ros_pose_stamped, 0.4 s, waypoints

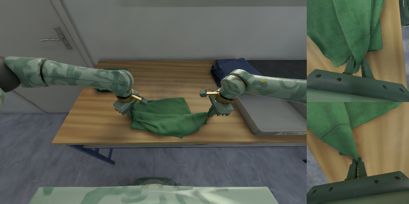R 438 -291 22, -1 1 -100, 100 0 -1, 4. L 441 113 27, 0 -1 -100, -82 57 0, 20. Base. Head 0 52. Camera 161 0 476, 61 0 -79, 0 -100 0
right_pose: {position: {x: 0.4375, y: -0.2913, z: 0.0224}, orientation: {x: -0.707, y: -0.707, z: 0.000, w: 0.004}}
right_gripper: {position: 0.0040}
left_pose: {position: {x: 0.4411, y: 0.1127, z: 0.0268}, orientation: {x: 0.466, y: -0.885, z: 0.004, w: 0.002}}
left_gripper: {position: 0.0204}
base: {forward: 0.0000, left: 0.0000, turn_left: 0.000}
head: {pan: 0.000, tilt: 0.908}

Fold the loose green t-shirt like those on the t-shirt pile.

right_pose: {position: {x: 0.4373, y: -0.2911, z: 0.0230}, orientation: {x: -0.707, y: -0.708, z: 0.000, w: 0.004}}
right_gripper: {position: 0.0201}
left_pose: {position: {x: 0.4411, y: 0.1126, z: 0.0270}, orientation: {x: 0.466, y: -0.885, z: 0.004, w: 0.002}}
head: {pan: 0.000, tilt: 0.906}
